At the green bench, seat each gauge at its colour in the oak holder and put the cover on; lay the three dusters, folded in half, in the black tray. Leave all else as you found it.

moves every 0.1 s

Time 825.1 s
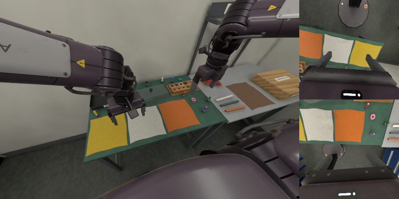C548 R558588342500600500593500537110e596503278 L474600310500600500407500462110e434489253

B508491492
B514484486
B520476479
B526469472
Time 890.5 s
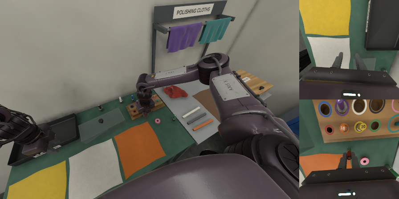C548 R490656350500600500588500547014e553553331 L386631290500600500462500592039e369537222

R500475500
R494475504
R486478507
R478486511e474494501
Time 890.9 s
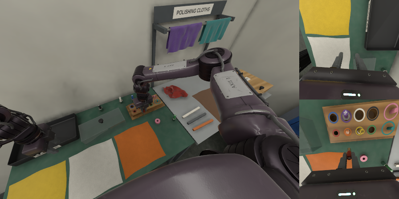C548 R485646353500600500588500547014e551549331 L386631290500600500462500592039e368537222

R473494513e465497500
R471498514
R473499514
R478502511
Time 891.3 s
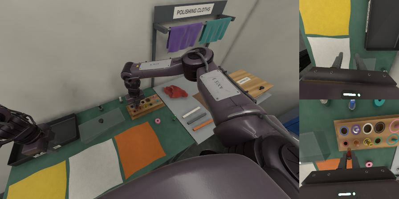C548 R473645359500600500588500547014e538548331 L386631290500600500462500592039e369537222

R484506508
R491508505
R497508502
R501505500
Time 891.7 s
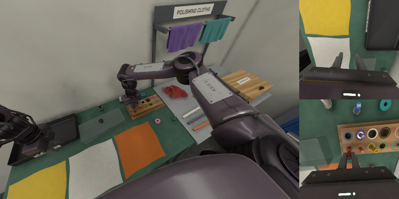C548 R469649361500600500588500547014e531551330 L386631290500600500462500592039e369537222

R502501499
hold
R501499499
hold
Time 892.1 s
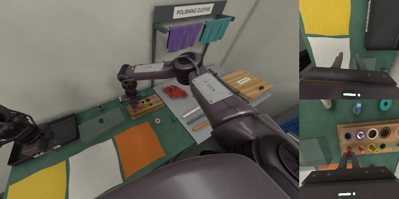C548 R469649361500600500588500547014e531552330 L386631290500600500462500592039e369537222

R501501500
R502502500
R502502499
R502501499
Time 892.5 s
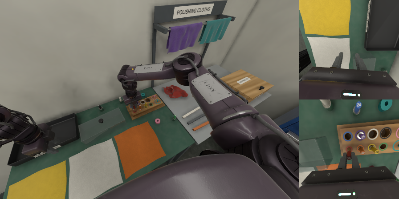C548 R469650361500600500588500547014e530552330 L386631290500600500462500592039e369537222

R501502499
R501503499
R501503499
R502504499
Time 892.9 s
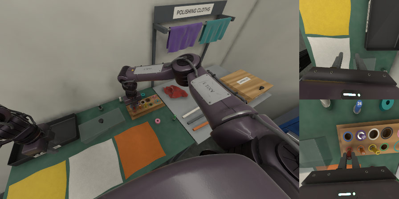C548 R469652361500600500588500547014e530553330 L386631290500600500462500592039e369537222

R502504499
R502503499
R501502500
R501502499
